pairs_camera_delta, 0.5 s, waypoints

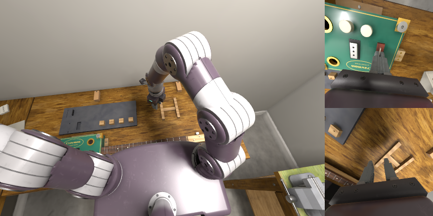R -30 -20 781, 0 48 88, 49 -77 42, 31. L -503 232 685, 1 48 88, -99 13 -6, 2. Base. Camera 786, 0 -48 -88

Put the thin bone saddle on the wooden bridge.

R: position x=+0 y=+0 z=+0 | L: position x=+0 y=+1 z=+1 rotation rx=-0.2 ry=+0.1 rz=-0.1 grip=+11 | base forward=+0 left=+0 turn_left=+0.0
